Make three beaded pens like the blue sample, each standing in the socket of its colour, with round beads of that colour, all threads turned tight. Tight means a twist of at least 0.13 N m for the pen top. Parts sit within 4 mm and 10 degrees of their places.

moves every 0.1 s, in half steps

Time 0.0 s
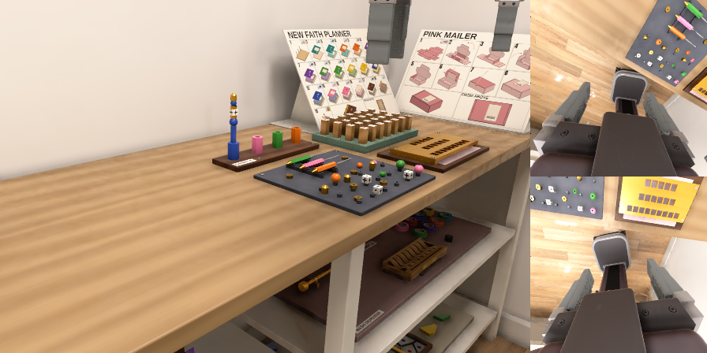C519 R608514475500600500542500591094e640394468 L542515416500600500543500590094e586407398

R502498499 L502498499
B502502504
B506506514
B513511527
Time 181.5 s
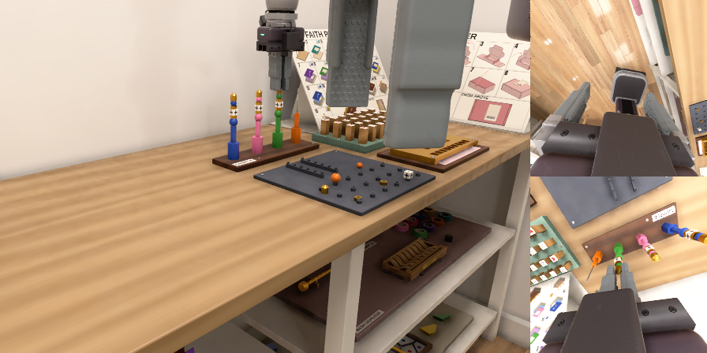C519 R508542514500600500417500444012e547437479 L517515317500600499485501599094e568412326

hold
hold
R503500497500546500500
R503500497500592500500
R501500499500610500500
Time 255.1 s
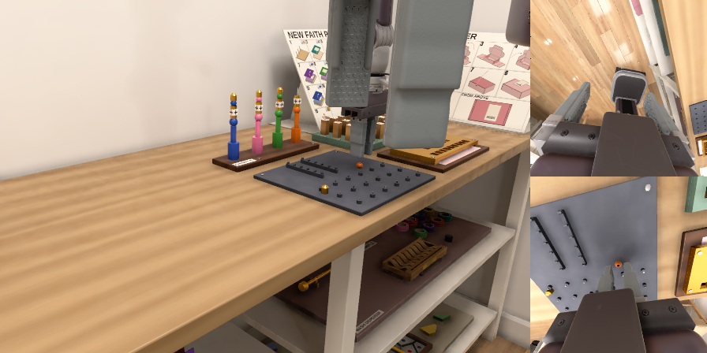C519 R550570481500600500571500571020e557443476 L517515317500600499485501599094e569413327

R500520500
R501520499e490522508
R501518499e489520509
R501516499e492516506
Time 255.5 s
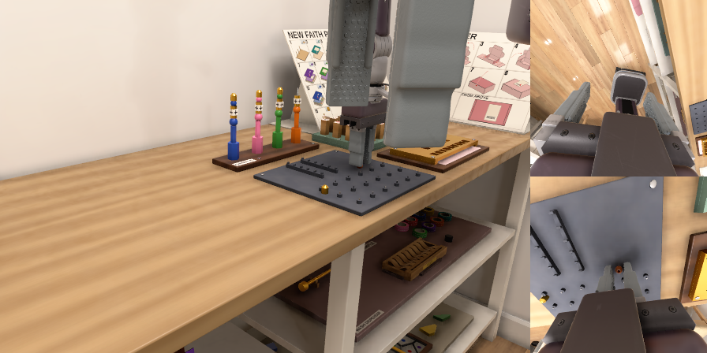C519 R550574482500600500571500571020e555447477 L517515317500600499485501599094e569413327

Re496510504
hold
hold
hold
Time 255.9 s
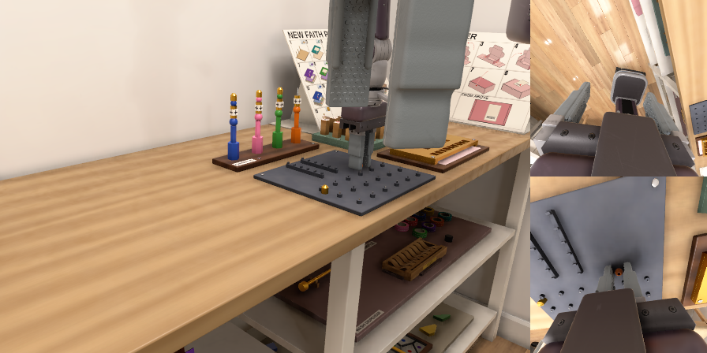C519 R550575481500600500571500571020e554448478 L517515317500600499485501599094e569413327

R501498499500498500490
hold
hold
R503498500500502500497
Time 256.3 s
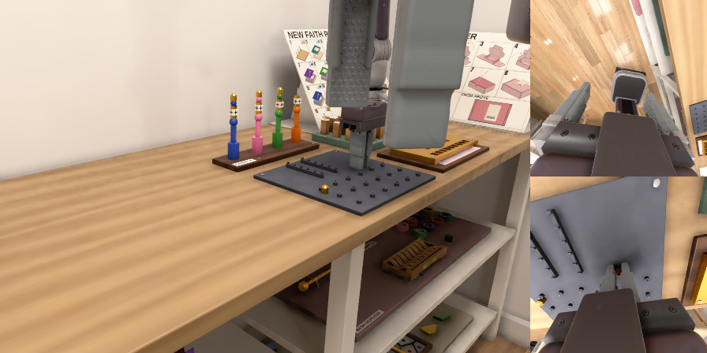C519 R550575481500600500570500571012e554448478 L517515317500600499485501599094e569413327

hold
hold
hold
R501482499
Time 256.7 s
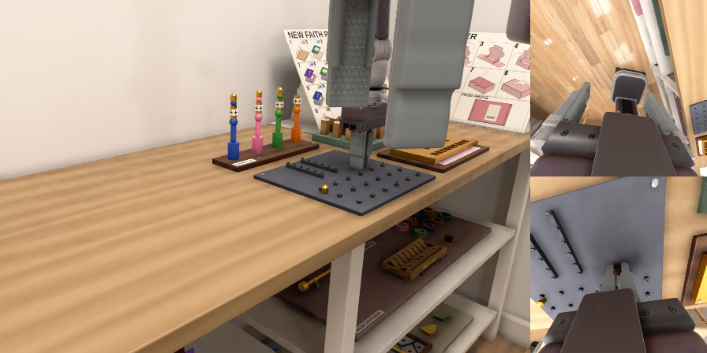C519 R550575482500600500571500571011e555448478 L517515317500600499485501599094e569413327

R500464500
R493444510
R484432526
R471434547
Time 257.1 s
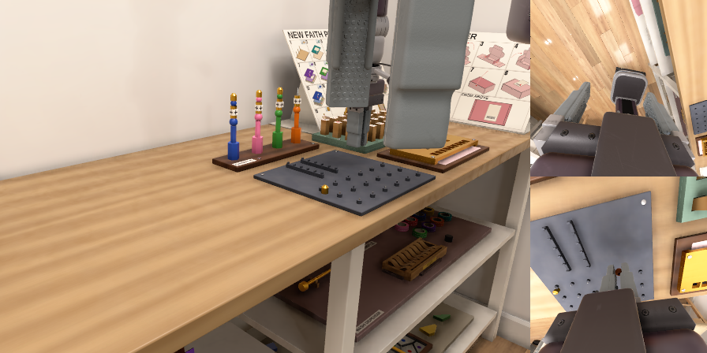C519 R547563486500600500571500571011e556438477 L517515317500600499485501599094e569413327

R462442563
R455446573
R455448573
R455448570
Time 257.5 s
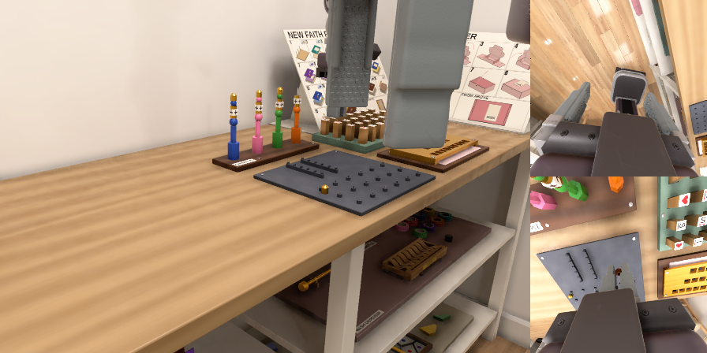C519 R539553499500600500571500571011e558431478 L517515317500600499485501599094e569413327

R455446570
R454448572
R453452570
R450460568
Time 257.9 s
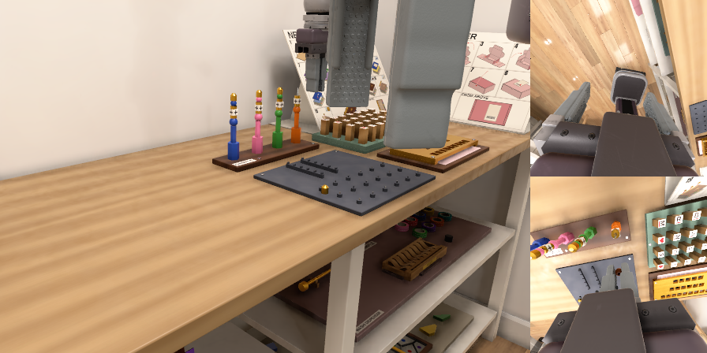C519 R527541517500600499571500571011e558431481 L517515317500600499485501599094e569413327

R451470561
R460480544
R473488527
R489494512
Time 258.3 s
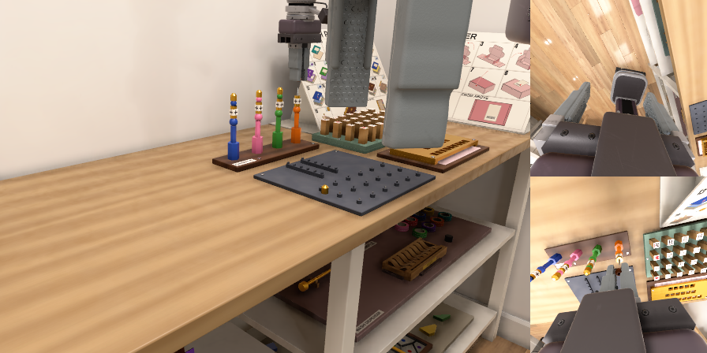C519 R519538526501600499571500571011e555437484 L517515317500600499485501599094e569413327

R499496501
R503498497501500501500
hold
hold
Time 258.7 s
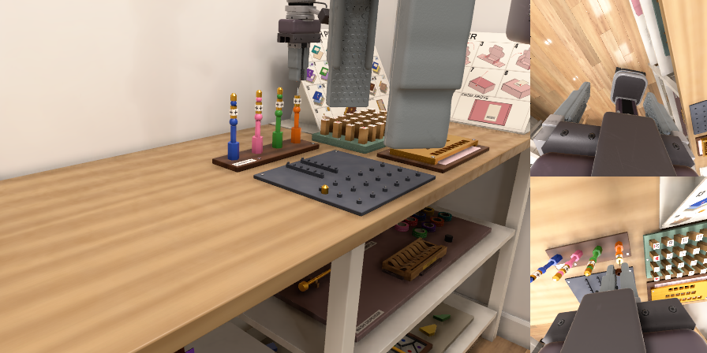C519 R519538526500600500571500571011e555437484 L517515317500600499485501599094e569413327

R503508500
R504516501
R504516501
R503512500
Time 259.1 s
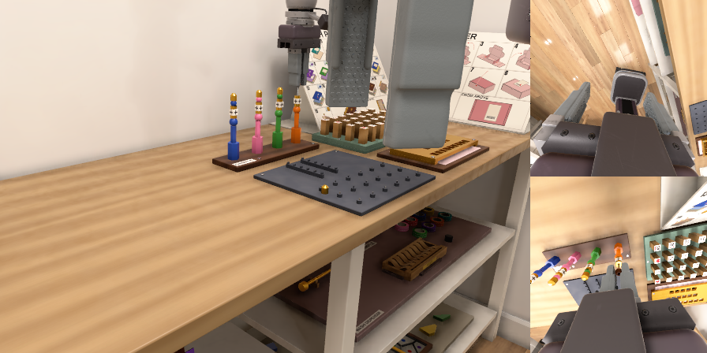C519 R519541526500600500571500571011e555439485 L517515317500600499485501599094e569413327

R504512498
R503514497
R503516497
R503518497
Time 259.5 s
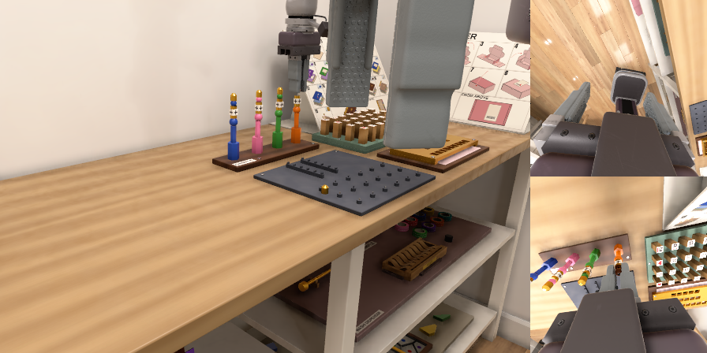C519 R519545526500600500571500571011e554442486 L517515317500600499485501599094e569413327

R504512498
hold
hold
hold
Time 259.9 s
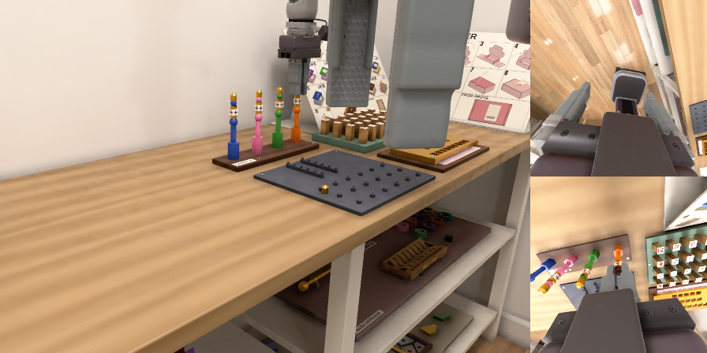C519 R519546526500600500571500571011e554443486 L517515317500600499485501599094e569413327

R501498499500500500508
hold
hold
hold
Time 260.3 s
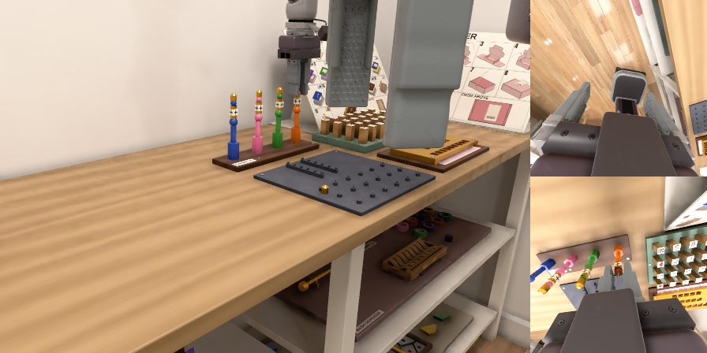C519 R519546526500600500571500571019e554443486 L517515317500600499485501599094e569413327

hold
hold
hold
R516496485
R528494469
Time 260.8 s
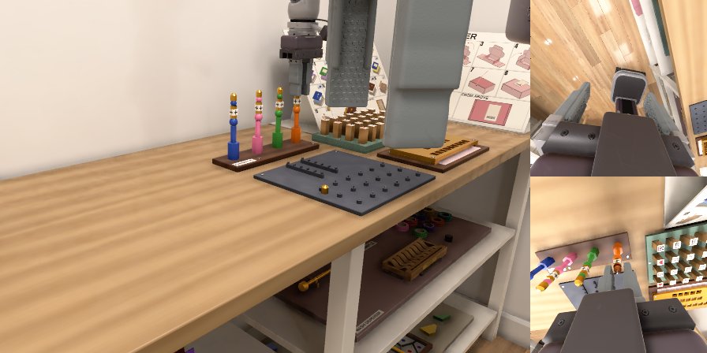C519 R520546525500600500571500571019e555442486 L517515317500600499485501599094e569413327

R536498446500502500500
R535504426500506500500
R522516410500508500500
R511526399500512500500
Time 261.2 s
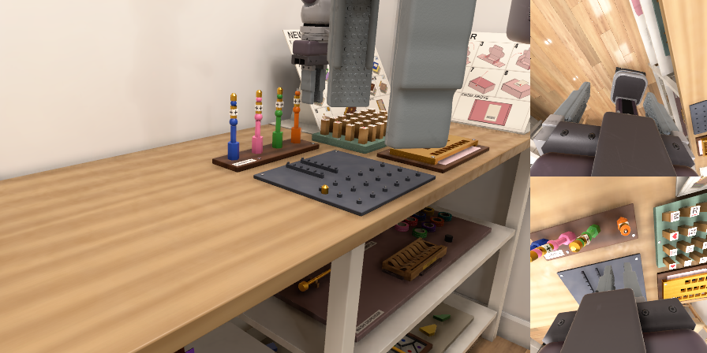C519 R527549507500600501574500567019e555434480 L517515317500600499485501599094e569413327

R503530395499514499500
R503530398499512499500
R505530396499512501500
R505530396499512501500
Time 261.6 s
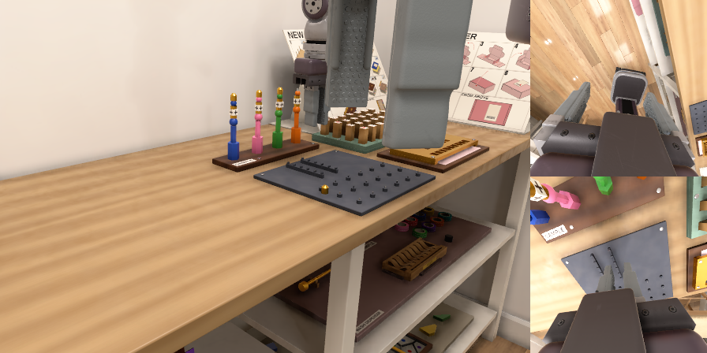C519 R527556485500600500580500560019e550433470 L517515317500600499485501599094e569413327

R503528398500512500500
R505530396500514500500
R503530398499514501500
R503530398499512501500
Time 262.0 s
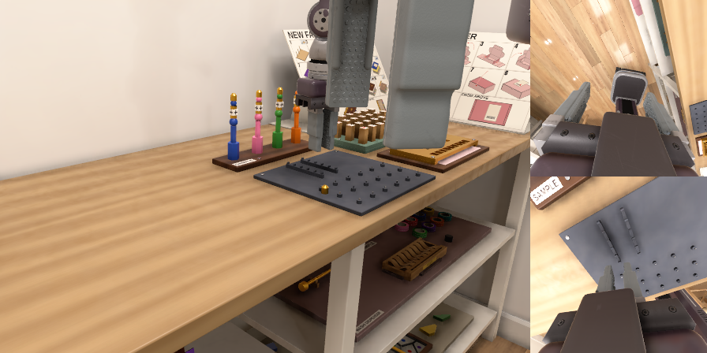C519 R527563463500600501586500551019e543436458 L517515317500600499485501599094e569413327

R502528402499512501500
R504526409499512501500
R504522430500508500500
R501514455500506500500e498516460 Le499500499
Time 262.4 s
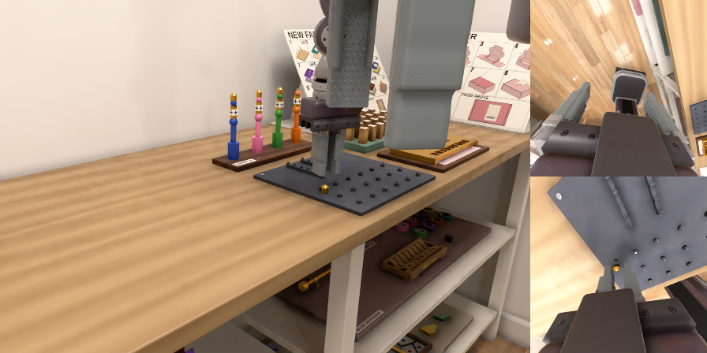C519 R528568446500600500589500545019e537441445 L517515316500600499485501599094e569413327

R499506477e506510476
Re507502490
hold
R501498501
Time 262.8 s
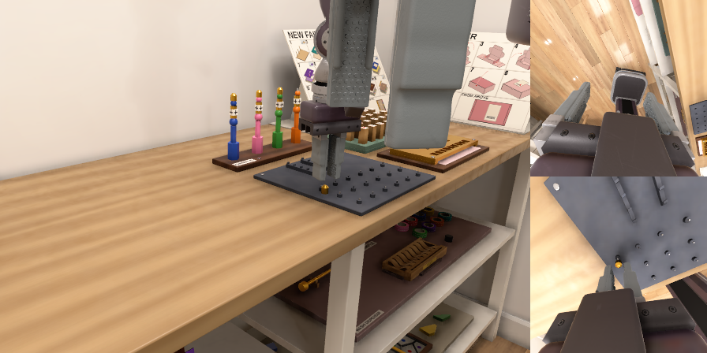C519 R528569444500600500590500544019e538442442 L517515317500600499485501599094e569413327

hold
hold
R500510500
R500520500e508524500 Le499500499
R503522500
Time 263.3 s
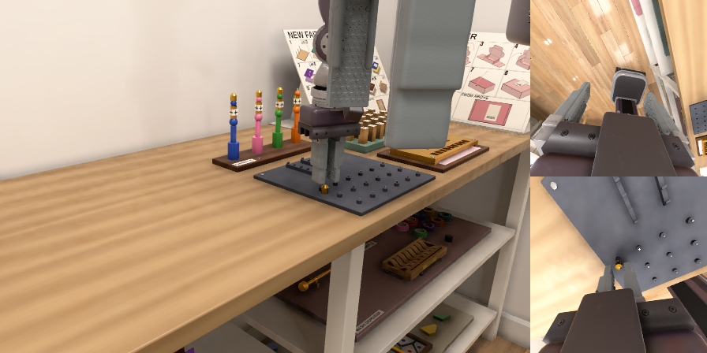C519 R528571444500600500590500544019e538444442 L517515317500600499485501599094e569413327

R503520500
R503512500
hold
hold
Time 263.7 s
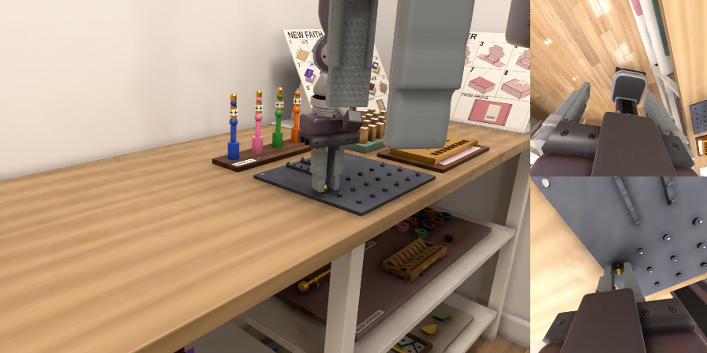C519 R528574444500600500590500544019e538447442 L517515317500600499485501599094e569413327

R501498499499500501489
hold
hold
hold
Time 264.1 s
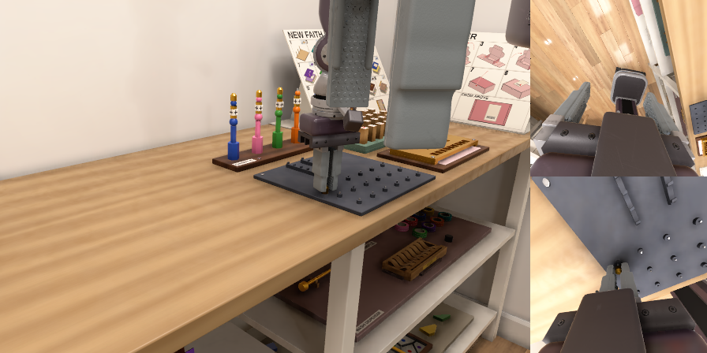C519 R528574444499600500590500544012e539447442 L517515317500600499485501599094e569413327

R503498500500500500496
hold
hold
R501480501
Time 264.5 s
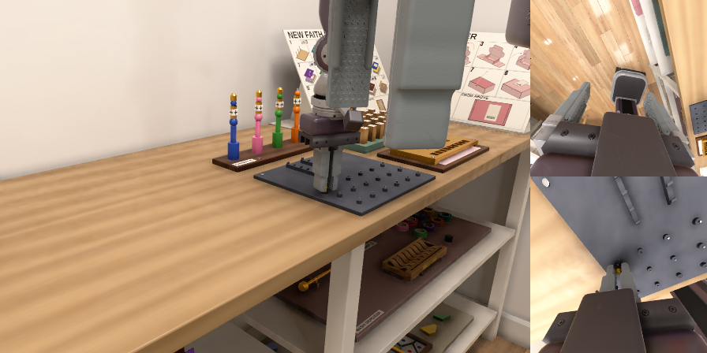C519 R528574444500600500590500544012e539447442 L517515317500600499485501599094e569413327

R500462503
R502452510500492500500
R504454517500482500500
R502464521500472500500
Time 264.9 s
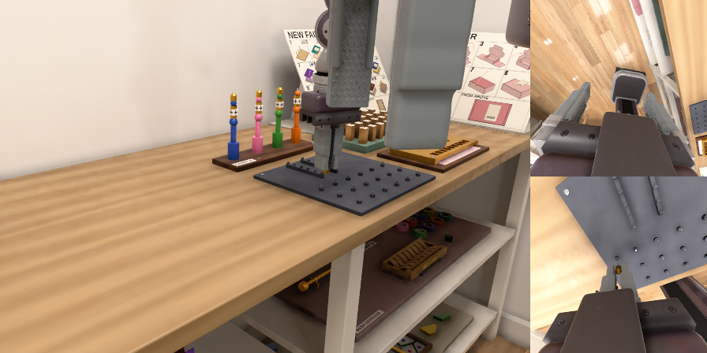C519 R528564447499600500585501552012e541439444 L517515317500600500485501599094e569413327

R501476525499466499500
R501484528499464499500
R501486528500462500500
R503488530500462500500
